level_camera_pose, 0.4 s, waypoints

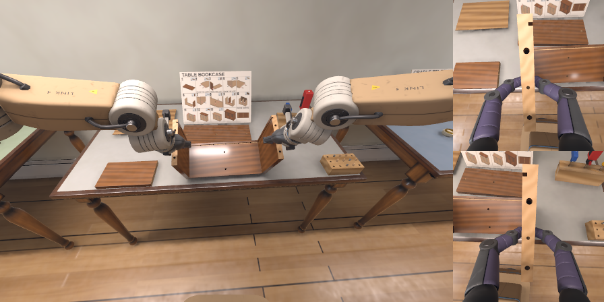R 172 410 469, -5 75 66, 100 0 7, 10, tips 0 -14 145, 0 12 146. L -169 410 442, -5 75 66, 100 0 8, 10, tips 0 13 145, 0 -13 146. Base. Head 0 44. Camera 659, 0 70 72, 100 0 0
R543602367495575566600500507010t500500500i500500500 L458602361495575566600500508010t500500500i500500500 B500500500 E500500

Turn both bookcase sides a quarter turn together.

R542601384495576565600500507000t500538474i500449455 L456601377495575565600500507000t500462474i500551456
